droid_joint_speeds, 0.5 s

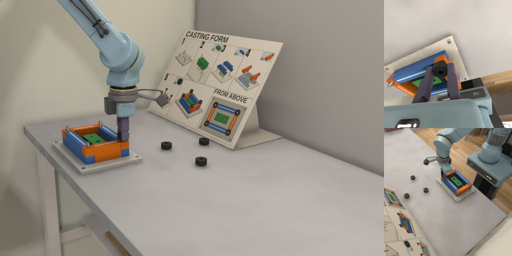R joints -36 42 -53 120 37 51 129, 492 -21 69, 0 0 -100, -21 -98 0, 26. Torso joints 500. Camera 87 -837 390, 57 76 -31, 81 -59 4

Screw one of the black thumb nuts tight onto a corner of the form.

[0.03, -0.01, 0.03, -0.01, -0.02, -0.01, -0.07, 0.50, 0.000]
